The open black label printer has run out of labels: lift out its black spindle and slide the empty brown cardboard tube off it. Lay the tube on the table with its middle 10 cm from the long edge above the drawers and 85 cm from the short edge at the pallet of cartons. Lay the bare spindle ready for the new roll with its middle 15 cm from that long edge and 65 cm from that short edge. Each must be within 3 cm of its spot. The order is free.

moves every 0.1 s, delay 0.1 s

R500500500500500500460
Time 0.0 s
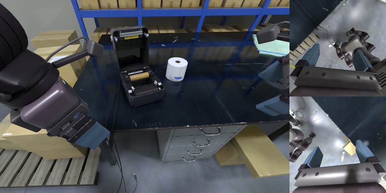C545 R576551304491595529548478585094e655515247 L474554285527596511568489427094e380482266

R500500502500500501460 L498500501500499499500
R500500505501500502460 L496500502501499498500
R500500508502499504500e499502499 L493500504501499497500e486515495
R501500511502499505463e502506497 L490499506501498496500e479529495
R501500512502499505500 L488499507501497496500e476535494
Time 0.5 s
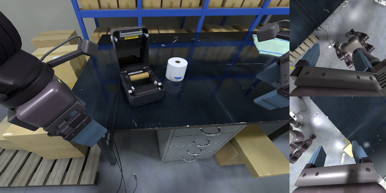C545 R576551308486594531548479585060e655516247 L471554287530594513569487429094e374488265

R501501516503499507500 L485499509502496494500e474530485
R501499524505498511500 L479498513503494491500e472520470
R502498531507497514500 L471497515505492488500
R502498537507497516500 L465498518505491486500
R502500541507497517500 L462498521505491485500
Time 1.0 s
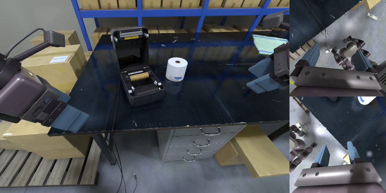C545 R577551319469588537549481585052e656520245 L461553293542588521573480435094e363498253

R502499542508497518500 L462497522505490485500
R503498541509497519500 L462496521505490484500
R503497540508497519500 L462496521505490484500
R503498540508497518500 L462497521505491485500e491510464
R501498539508497516500 L463496521505491485500e493511469
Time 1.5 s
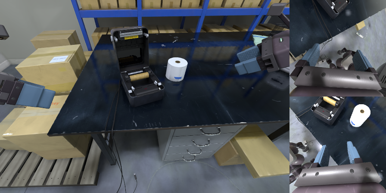C545 R578550342439565546549486586052e655521249 L439552304561570538576463446094e353503224

R498500535508496514500 L465496520505491485500
R494500528507496509500e494504520 L469497517505492488500
R490503521506496506500e495517520 L473497514504493490500
R486503518505495503500e495533520 L474497514504493490500
R476509518505493501500e490546528 L469498517504492488500
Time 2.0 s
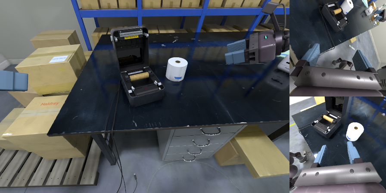C545 R575551356426549547545484588052e652530260 L423550313567552553574451454094e351507214

R466511519507491498500 L466497520505492486500
R455514517508489493500 L464499521506492484500
R450515514508488490500 L469502520506494484500
R450517513508488490500 L477506520507496486500
R452517512507489490500e485513522 L486510519507498489500e497529509
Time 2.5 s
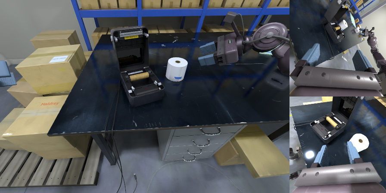C545 R554558363424551539526470592052e644543276 L408550322571530564566438457094e349517211

R453515511507489490500e470517537 L496512517507501492500e498526514
R453513511507489489500 L506512515507504495500
R453521512506489489500 L515517515507505498500
R453516514508489490500 L525513515508507502500
R453515510508489490500 L532511510508509507500
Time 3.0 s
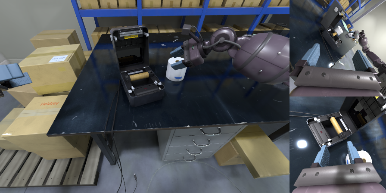C545 R530567369427561531501456590052e628552294 L409557330576515564557438446094e349531218

R455518512507489491500 L538510510507510510500
R458523514506490491500 L540510511506510512500e504505533
R461521513506492492500 L539507510506510513500e505503533
R466517511505493493500 L536505508505509512500
R474516509504495495500 L530505506504508510500
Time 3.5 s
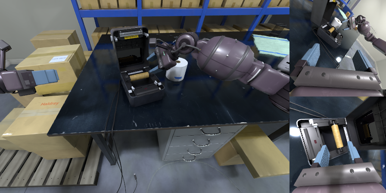C545 R505578376433569525476447581052e604557311 L430562337583524551556458428094e351536239

R482515508502496497500 L523505505503506508500
R488510505502498498500 L515503503503504505500
R492504503501499499500 L509501501502502503500
L504501500
hold
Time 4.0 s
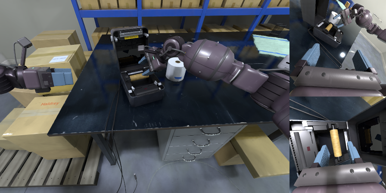C545 R499582378434571525470446578052e598559314 L437563338584529546554466423094e352536245

R500501500500500500500
hold
R499501500500500500486
R498504500
R496510501500499500500
R492517501500498500500
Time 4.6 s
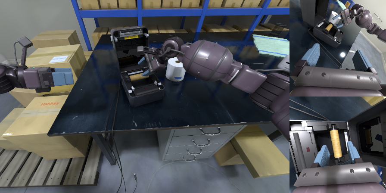C545 R498584378434571524470446578052e597559314 L437563338584529546554466423094e352535245

R490521502
R489521503500499500500
R491518505
R493516507501499500500
R495513507
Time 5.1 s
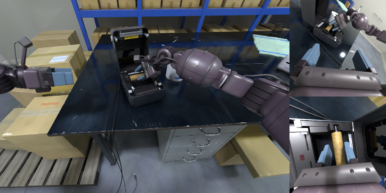C545 R494593380433571523468446578038e592563314 L437563338584529546554465423094e352535245

R496509505
R497505503
hold
hold
R500500500500500500497
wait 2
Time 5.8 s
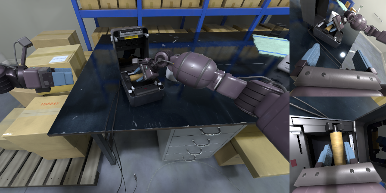C545 R492597382433571523468445577038e588565314 L437563338584529546554465423094e352535245

R500500500500500500497
R500500500500500500497
hold
R500500500500500500497
hold
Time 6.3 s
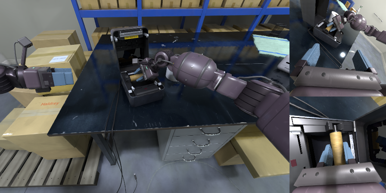C545 R492597382433571523468445577031e588565314 L437563338584529546554465423094e352535245

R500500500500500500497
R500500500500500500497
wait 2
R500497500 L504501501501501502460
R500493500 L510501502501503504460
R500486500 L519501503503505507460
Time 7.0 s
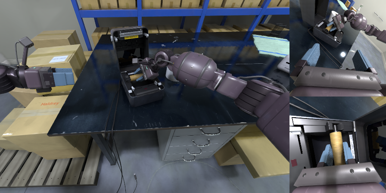C545 R492596382433571523468445577030e588565314 L438564339584530546554467423093e353535246

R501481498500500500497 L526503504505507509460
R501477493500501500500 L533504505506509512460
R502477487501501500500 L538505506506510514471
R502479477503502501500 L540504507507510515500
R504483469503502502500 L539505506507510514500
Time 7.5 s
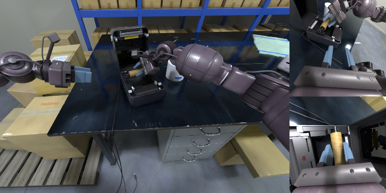C545 R493586378434571525469444577032e591561315 L453565342583542537547484413028e357533259

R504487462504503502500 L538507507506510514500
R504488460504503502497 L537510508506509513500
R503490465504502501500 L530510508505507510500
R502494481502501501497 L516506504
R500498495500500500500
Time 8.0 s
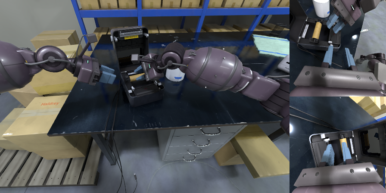C545 R495579360433567533474438574022e603561310 L471569346578556529534502406028e368532278

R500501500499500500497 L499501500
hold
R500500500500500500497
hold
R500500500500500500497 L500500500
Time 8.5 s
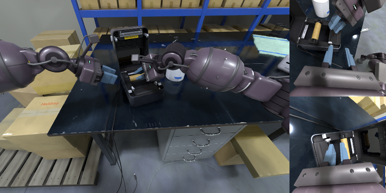C545 R495579360433567533475438574016e604561310 L471570346578556529534502406028e369532279

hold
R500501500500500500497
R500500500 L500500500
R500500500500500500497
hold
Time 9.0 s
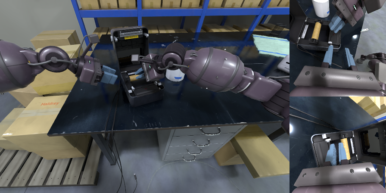C545 R495579360433567533475438574003e604561309 L471570346578556529534502406028e369533279

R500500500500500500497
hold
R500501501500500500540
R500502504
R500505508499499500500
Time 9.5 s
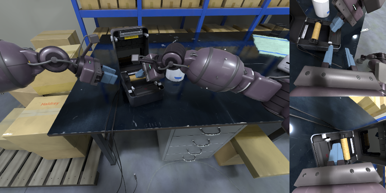C545 R495579360433567533475438574000e604561309 L471570346578556529534502406028e369533279

R499508514498499499500
R500511518497498499500
R500512521497498499500
R500513522497498499500
R499513523497498499500
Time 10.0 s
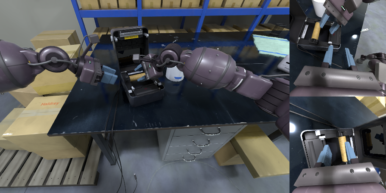C545 R495585370433569527471442576040e599561312 L471570346578556529534502406028e369533279

R499514522497498499500
R499513519498499499500
R498513516499499499500
R497512512
R496512509
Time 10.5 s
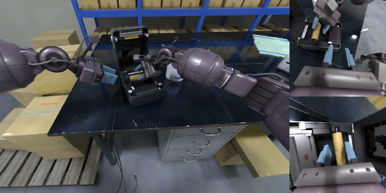C545 R494591378433571523468445577040e593562314 L471570346578556529534502406028e369533279

R496512508
R496511507
R497508505
R498505502
R499502501
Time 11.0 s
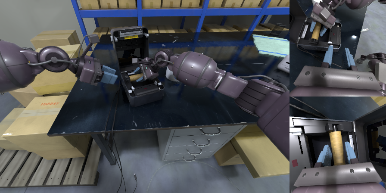C545 R492597382433571523468445577040e589564314 L471570346578556529534502406028e369533279

hold
hold
R500500500500500500497
hold
hold
hold
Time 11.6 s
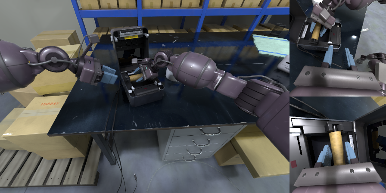C545 R492597382433571523468445577037e588565314 L471570346578556529534502406028e369533279

R500500500500500500497
hold
R500500500500500500497
hold
R500500500500500500497
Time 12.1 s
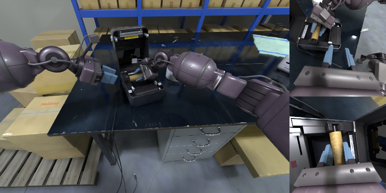C545 R492597382433571523468445577031e588565314 L471570346578556529534502406028e369533279

hold
R500500500500500500497
hold
R500500500500500500497
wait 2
R500497500 L503500501
R500493500 L506499502
R501486500 L512498505501501501500
R502481499 L517497507501501502500
R505477495 L523496508501501502500
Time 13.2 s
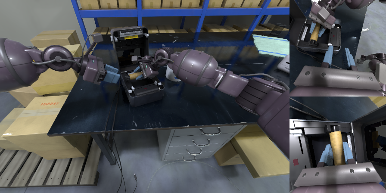C545 R492593382434571523468445577030e589563315 L475569347577556529533503406028e370533281

R510477490501501501500 L525496509501501502500
R518479483502502501500 L525498509
R525483477503502501500 L524500509501501501500
R530485472504502501500 L522504508500501501500
R531487470505503502500 L521507508500501501500
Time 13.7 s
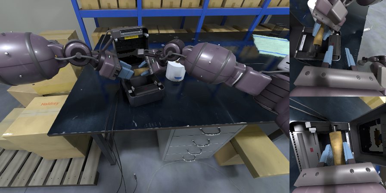C545 R500582374433569528471442576031e600559312 L487568352576558528532505405028e379533291

R530489472504503502500 L518509507
R525491476503502502500 L515509505
R518493483502501501500 L509507504
R511496489 L506505502
R505497495501500500500
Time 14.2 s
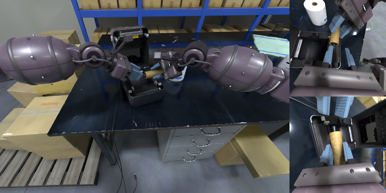C545 R514577362433565535476436573030e619556301 L495573355576559528531505405028e387537297

L501501500
hold
hold
R500500500500500500496 L502501501500500500497
R500500500500500500509 L503503503500500500496
L506506505500499501500
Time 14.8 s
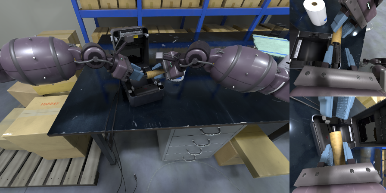C545 R514577361433565535476436573030e619556301 L496573355576559528531505405028e388537298

L508508506e509500506
L510506506501500500497e510500507
L509504505501500500500
L506503503500500500497
L504501502
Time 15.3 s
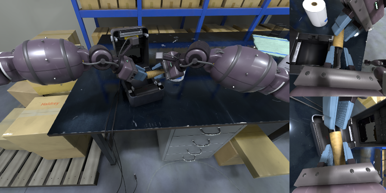C545 R514577361433565535476436573031e619556301 L500576358575559529531506405018e392538301

L502500501500500500497
L501500500
hold
hold
L500500500500500500485
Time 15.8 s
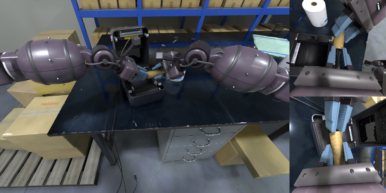C545 R514577361433565535476436573031e619556301 L501576358575559529531506405015e393538301

hold
hold
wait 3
R504500501
R510500503
R519500507
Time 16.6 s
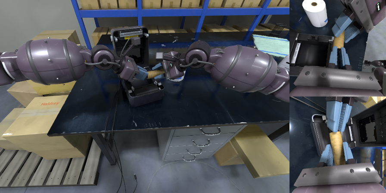C545 R515577362433565535476436573031e620556300 L501576358576559529531506405008e393538301

R526500509 L500500500
R534500511
R538500513
R540500513
R540500513500501500500 L501500500
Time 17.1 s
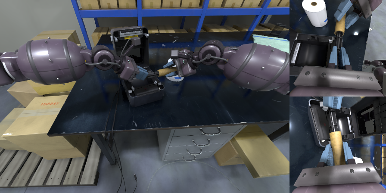C545 R529577366433565535476436573031e627553295 L501576358575559529531506405008e392538301

R540503510499502500500 L504502499500499500500
R540504507497504500500 L508504498
R539508501495507501500 L515509497499498499500
R539511496493510501500e519487480 L521512496498497499500
R539514491491513501500 L527516495498495499500
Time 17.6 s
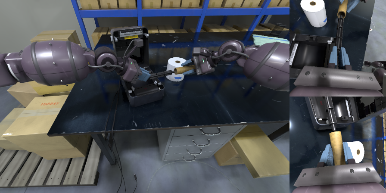C545 R552579370435566537482440578031e638548285 L505579357575559530534505406008e397540303

R539514489489515502500 L530517495498495499500
R538515486489515502500 L532518494498495499500
R539516487489515502500 L532517494498495499500
R539516487489515501500 L531517494499495499500
R538516487489515501500 L531518494499495499500
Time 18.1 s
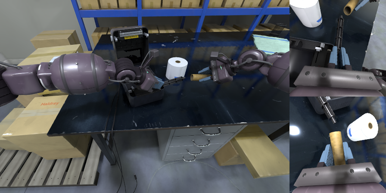C545 R570586365442571540504454589031e645541275 L519587355574559534541501409008e407548307

R538516487489515502500 L531518494498495499500
R539517486489515502500 L532518494498495499500e530523501
R539516487489515502500 L531518494498495499500
R539515487489515501500 L531517494498495499500
R538516487489515501500 L528518495498496499500
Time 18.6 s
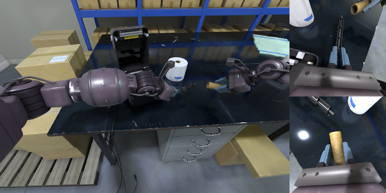C545 R592595357452578539532474591031e651531264 L537597352571559539549497413008e425564307

R537517487490515501500 L524518496499496500500
R532518489490513502500 L519517496499497500500
R527519491491512502500 L514516497499497499500
R519520493493510501500 L510515499
R513518495495508500500 L507513499500499500500
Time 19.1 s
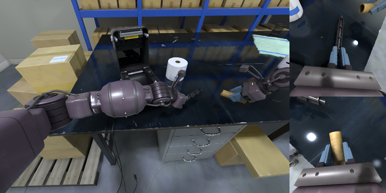C545 R609604351459584536554491584031e652527260 L548606350569559541554495416008e435573304

R508513497496505500500 L504508499500499500500
R505508499498503500500 L502506499
R502504499
L500501500
hold
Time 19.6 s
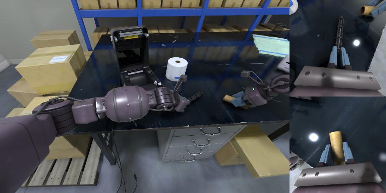C545 R612609350461585535560494580031e652529260 L550610349569559542555495417008e436575303

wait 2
R500502500 L500502500
R500504500 L500504500
R500505500 L500505500
R500505500 L501505500
R500504500 L501504500
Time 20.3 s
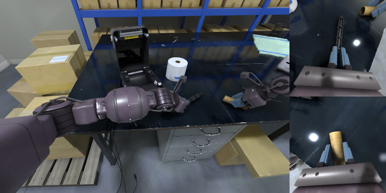C545 R612611350461585535559494580031e652530260 L550611349569559542555495417008e436576303

R500499500 L500500500
hold
hold
R500499500
hold
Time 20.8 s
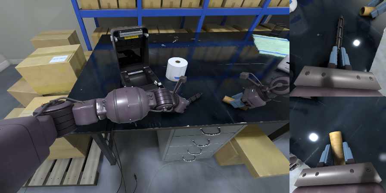C545 R612611350461585535559494580031e652530260 L550611349569559542555495417008e436576303

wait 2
R500502500
R500504500
R500505500
R500499500
hold
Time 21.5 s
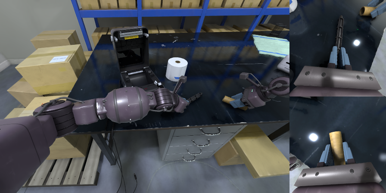C545 R612611350461585535559494580030e652531261 L550611349569559542555495417008e437576303

hold
R500500500
hold
hold
R500500500500500500513 L500500500500500500514
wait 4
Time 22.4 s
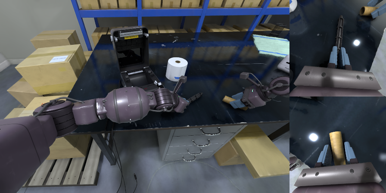C545 R612611350461585535559494580043e652530260 L550611349569559542555495417018e436576303

hold
hold
hold
hold
R500496500500500501540 L498496499500500500540
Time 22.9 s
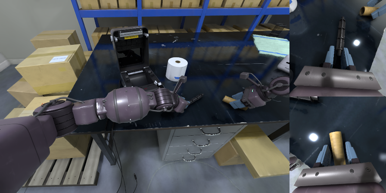C545 R612611350461585535559494580043e652530260 L550611349569559542555495417022e436576303

R500491500499500501540 L496491497500500500540
R502482498500500500540 L491483492500500500540
R504476496500500500540 L487477486500500500540
R510470491500500500540 L483473478500501500540
R515469486500500500527 L481472472500501500540e475494499
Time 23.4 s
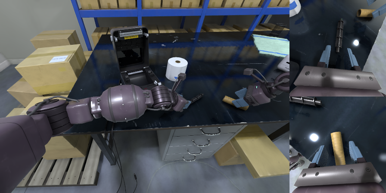C545 R613603349460585535560495580075e652521258 L546603345569559542555495417054e429574303

R518468484 L480473469500500500533e475494498
R518470484 L481475469
R514477487 L486481476
R510485491 L491488484
R505493496 L496495493
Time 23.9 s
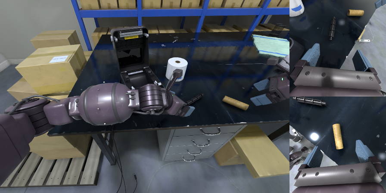C545 R622589342461585535560495580094e648498255 L537591331569559542555495417094e420573302

hold
L500499500
hold
hold
hold
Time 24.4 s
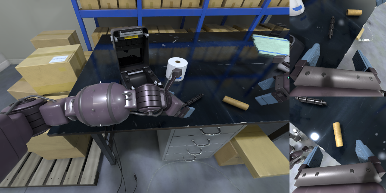C545 R622587341460585535560495580094e647497255 L536590330569559542555495417094e419572302

hold
hold
hold
hold
hold
